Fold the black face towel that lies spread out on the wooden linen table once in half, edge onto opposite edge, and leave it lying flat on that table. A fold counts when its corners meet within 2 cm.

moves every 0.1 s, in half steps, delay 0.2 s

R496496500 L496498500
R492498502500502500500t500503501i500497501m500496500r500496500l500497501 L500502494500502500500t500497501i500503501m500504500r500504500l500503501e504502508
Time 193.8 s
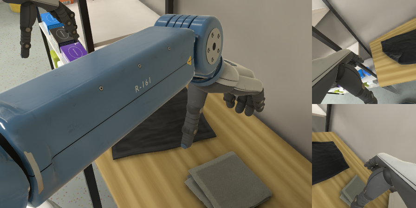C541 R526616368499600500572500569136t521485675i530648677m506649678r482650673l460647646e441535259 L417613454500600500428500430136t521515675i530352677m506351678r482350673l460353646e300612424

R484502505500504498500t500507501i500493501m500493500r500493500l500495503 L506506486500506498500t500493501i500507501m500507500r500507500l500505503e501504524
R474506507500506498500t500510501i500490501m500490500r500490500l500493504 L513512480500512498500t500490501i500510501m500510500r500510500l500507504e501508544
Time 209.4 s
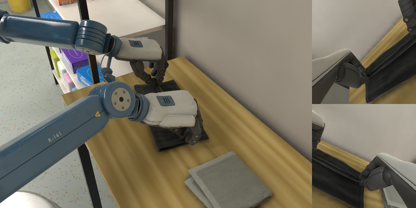C541 R513657401525594522592470526000t520558677i531574679m505572679r482570673l460573655e397596296 L496656461525594521408530474000t519445677i525424679m506427678r482430673l461427655e346602477

L496500500
hold
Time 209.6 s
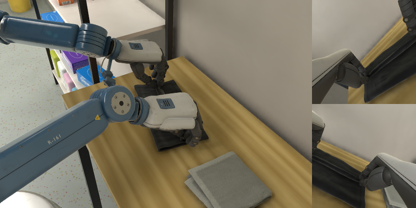C541 R513657401526594522591469526000t520558677i530574679m505572679r482570673l460573655e396597296 L496657461526594521408531474000t519445677i525424679m506427678r482430673l461427655e345602476

L498500500
Rt506540482i497477490m502488494r500501500l500501500 Lt507459481i502525489m501511494r500499500l500499500
R502496500t504520491i499496498m501501498r499512501l498510501 L502496502t505478491i504509496m500498498r499488501l498490501
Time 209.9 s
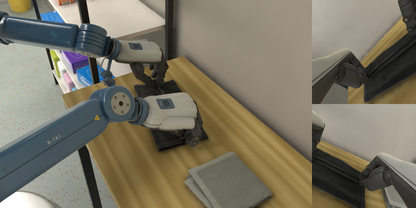C541 R513657401526594522591469526000t520558677i530574679m505572679r482570673l460573655e396597297 L496657461526594521408531474000t519445677i525424679m506427678r482430673l461427655e345602476

R506492502t502487499i499518500m500518500r499523502l498525502 L504492502t501509498i500484499m500482500r499477502l498475501
R508490502t501470501i498528500m500536502r500537502l501531500 L508490502t498528500i494470500m500474501r500463502l499470500e516490509
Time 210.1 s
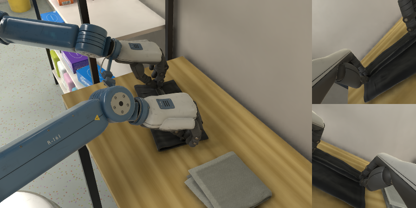C541 R513657401526594522592469526000t520558677i532574679m505573679r482571673l460574655e396597297 L496657461526594521408531474000t523445677i535426679m506427678r482429673l461426655e346602476

R506490502t500464501i498526499m500531500r501526499l502523499 L508492504t500534501i498473499m501478499r501474499l501480500e519486519
R508490504t500476500i499519498m501517498r501513498l501513498 L508490504502500496500t500524501i499481499m500482500l501487499e517486521
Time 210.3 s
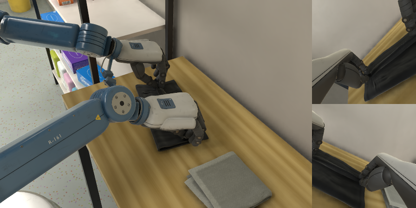C541 R515657401526594522591469526006t522556675i530583679m505583678r481587674l458590657e398597297 L497657461526594521408531474007t522445675i531418678m505416678r481413674l458410656e347601477

R510488506t500491499i500507499m500502498r500502498l501506499 L508490504502500492500t500512500i499494499m500490500r500498498l502493499e513490516
R518490505 L512492506504500488500t500506500m500495501e508496506
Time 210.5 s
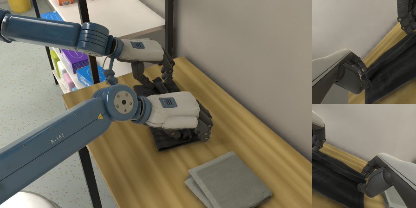C541 R515656401526594522591469526053t521530677i530602679m505607679r482606674l460606656e399597297 L498656462526594522408531474049t521470676i531397678m506401677r482394674l459396656e348600479

R526492507t500501500 L520492507504500486500t500504500m500499500e510498496
R534494511 L528494507503500482500t500501500e514496492
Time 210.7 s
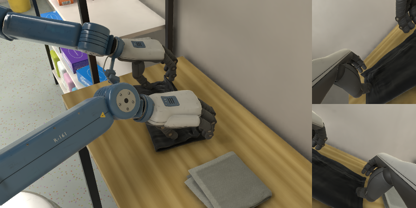C541 R517655402526594522591469526060t521525676i529606678m506607678r482606673l461609655e401597297 L499655462529593523410534475061t521476676i530394678m506394678r482393673l460391655e349599480

R538494513 L534494511505500480500t500499500e522490499
R542494513 L536496513505500480500e528482511
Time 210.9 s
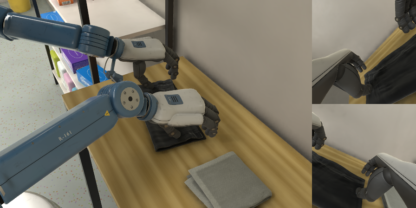C541 R520655403526594522591469526059t522526676i530606678m505606678r482606673l461610655e404597298 L502654463533591524411539475063t521478676i530394678m506394678r482393673l461390655e349599480

R542492513 L536494511505500480500t501497500e535478515
R540490513 L534490509505500482500e537476517
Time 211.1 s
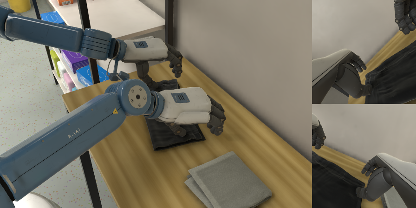C541 R524655404526594522592469526059t522526676i530606678m505606678r482606673l461610655e409597299 L506654464539588526414545476062t521477676i530394678m506394678r482393673l461390655e352598481

R532482509 L526484507504500486500t501497500e535474521
R522470505 L520466507502500490500e533470531
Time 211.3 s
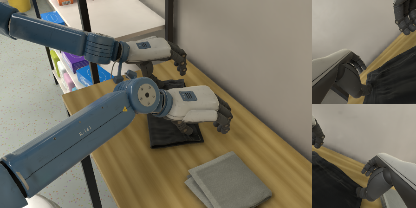C541 R529654406525594522592469526059t522526676i530606678m505606678r482606673l461610655e413597301 L511653465545585527417551477061t521476676i530394678m506394678r482393673l461390655e355595483

R508452504 L508452504500500496500e529464543
R492438500 L492438498498500502500e520466549
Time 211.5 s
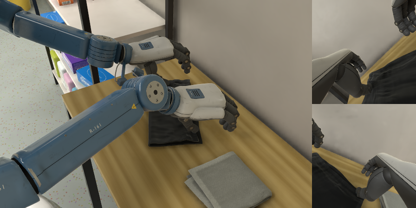C541 R533653406525594522592469526059t522526676i530606678m505606678r482607673l461610655e416596301 L514652466549583528420555477059t522474676i530394678m506394678r482393673l461390655e358593486

R476432493 L476432495498500508500e508474546
R462434489 L464432491498500512500e495484540
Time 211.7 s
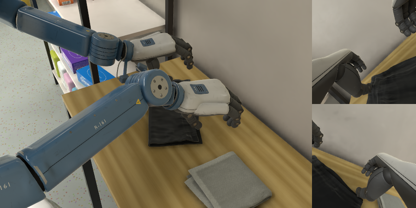C541 R534648407526594522592469526059t522526676i530606678m505606678r482607673l461610655e417595300 L515646466550582528421556477058t522474676i530394678m506394678r482393673l461390655e360590491

R456442489 L460440489496502512500e493490532
R458456489 L462454491496500510500e493492524
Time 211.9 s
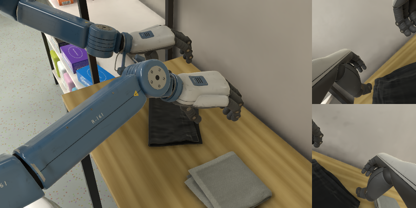C541 R531641406526594522591469526059t522526676i530606678m505606678r482607673l461610655e416594296 L512640466547583528419554477058t522474676i530394678m506394678r482393673l461390655e359588495

R468470491 L470470493498500508500
R482486497 L482486495
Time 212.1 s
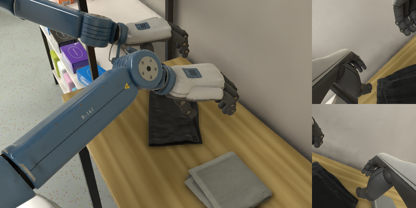C541 R527635405526594522591469526059t522526676i530606678m505606678r482607673l461610655e414593294 L508634465545586527417551476058t522474676i530394678m506394678r482393673l461390655e357587498

hold
R498498500
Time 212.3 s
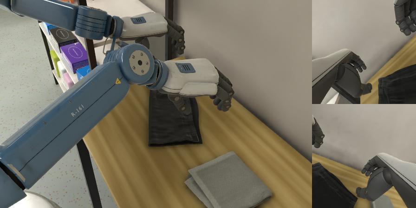C541 R524633404526594522591468526059t522526676i530606678m505606678r482607673l461610655e413592293 L505632464543587527416549476058t522474676i530394678m506394678r482393673l461390655e357587499

hold
hold
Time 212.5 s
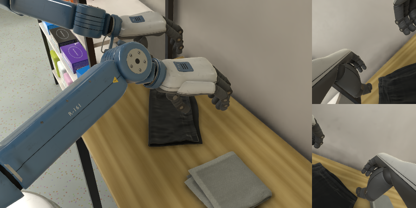C541 R524633404526594522591469526059t522526676i530606678m505606678r482607673l461610655e413592293 L505632464542587527416548476058t522474676i530394678m506394678r482393673l461390655e357587499

hold
R494496500 L496494500
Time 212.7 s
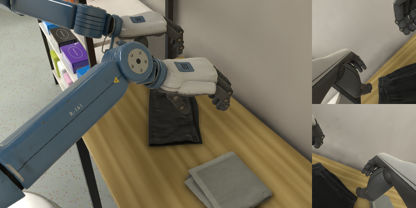C541 R524633404526594522591469526059t522526676i530606678m505606678r482607673l461610655e413592293 L505632464542587526416548476058t522474676i530394678m506394678r482393673l461390655e357587499

R494496500 L496494500
hold
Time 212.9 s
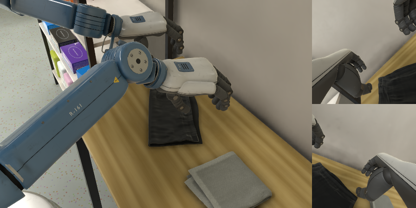C541 R524633404526594522591469526059t522526676i530606678m505606678r482607673l461610655e413592293 L505632464542587527416548476058t522474676i530394678m506394678r482393673l461390655e357587499

hold
hold
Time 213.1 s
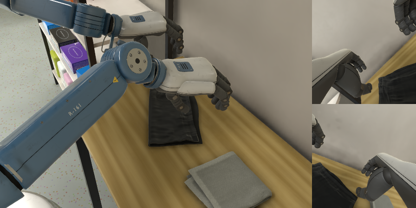C541 R523633404526594522591469526059t522526676i530606678m505606678r482607673l461610655e413592293 L505631464542587526416548476058t522474676i530394678m506394678r482393673l461390655e357587499

hold
hold
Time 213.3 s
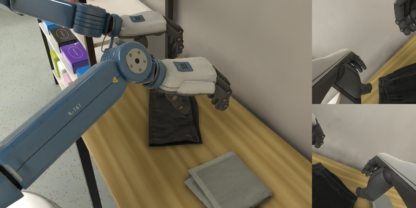C541 R523633404526594522591469526059t522526676i530606678m505606678r482607673l461610655e413592293 L505631464542587526416548476058t522474676i530394678m506394678r482393673l461390655e357587499

hold
hold
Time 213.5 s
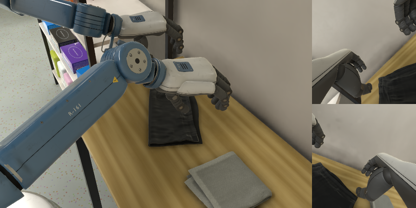C541 R523633404526594522591469526059t522526676i530606678m505606678r482607673l461610655e413592293 L505631464542587526416548476058t522474676i530394678m506394678r482393673l461390655e357587499

hold
hold
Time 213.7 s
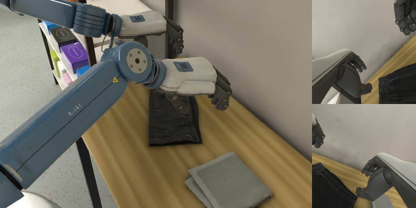C541 R523633404526594522591469526059t522526676i530606678m505606678r482607673l461610655e413592293 L505631464542587526416548476058t522474676i530394678m506394678r482393673l461390655e357587499

hold
hold
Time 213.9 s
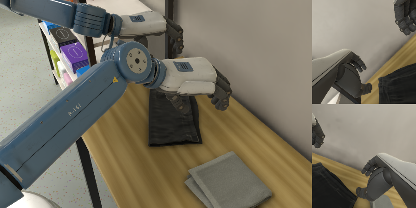C541 R523633404526594522591469526059t522526676i530606678m505606678r482607673l461610655e413592293 L505631464542587526416548476058t522474676i530394678m506394678r482393673l461390655e357587499

done
